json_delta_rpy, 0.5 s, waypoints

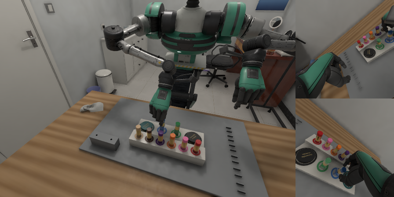R 517 -21 879, 1 -1 -100, 100 -4 1, 16, tips 15 25 124, 15 69 125, 7 43 73, -10 40 65, -21 39 59. L 426 243 971, -1 -1 -100, -100 -1 1, 15, tips 15 -26 125, 16 -68 126, 6 -43 74, -10 -40 66, -21 -39 60. Base. Camera 928 51 1292, -77 -26 -59, -32 95 0

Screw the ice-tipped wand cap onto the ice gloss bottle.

{"right": {"rotation": {"roll": -0.4, "pitch": 0.5, "yaw": 45.0}, "grip": 0.11, "thumb": {"thumb_x": 0.0, "thumb_y": 4.0, "thumb_z": 0.0}, "index": {"index_x": 0.0, "index_y": -4.0, "index_z": 0.0}, "middle": {"middle_x": -0.1, "middle_y": 0.1, "middle_z": 0.5}, "ring": {"ring_x": 0.0, "ring_y": -0.1, "ring_z": 0.9}, "little": {"little_x": 0.4, "little_y": 0.1, "little_z": 0.5}}, "left": {"position": {"x": 0.4, "y": 0.6, "z": -0.3}, "grip": 0.16, "thumb": {"thumb_x": 0.1, "thumb_y": 0.1, "thumb_z": 0.0}, "index": {"index_x": -0.1, "index_y": 0.3, "index_z": -0.1}, "middle": {"middle_x": -0.1, "middle_y": 0.0, "middle_z": 0.1}, "ring": {"ring_x": -0.1, "ring_y": -0.2, "ring_z": -0.7}, "little": {"little_x": 0.3, "little_y": 0.0, "little_z": 0.2}}, "base": {"forward": 0.1, "left": -0.5, "turn_left": 0.0}}
